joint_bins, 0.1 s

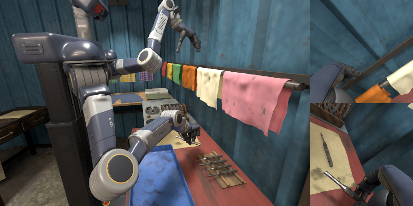R joints 63 50 -103 108 36 -42 5, 473 -88 887, 26 6 -96, 66 72 22, 5, tips 15 38 124, 24 57 126, 6 58 125, -10 43 56, -22 42 51. L joints -41 103 34 76 -65 -116 -24, 521 115 1324, 0 0 -100, -100 0 0, 96, tips 15 12 123, 21 -106 124, 4 -106 125, -13 -107 122, -28 -104 102. Torso joints 610. Base. Camera 244 -713 1290, 9 95 -29, 99 -11 -5

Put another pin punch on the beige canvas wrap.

119 113 133 130 102 113 144 0 128 128 128 128 128 128 128 128 128 128 128 128 128 128 128 128 128 128 128 128 128 128 255 128 128 128 128 128 128 128 128 128 128 128 128 128 128 128 128 128 128 128
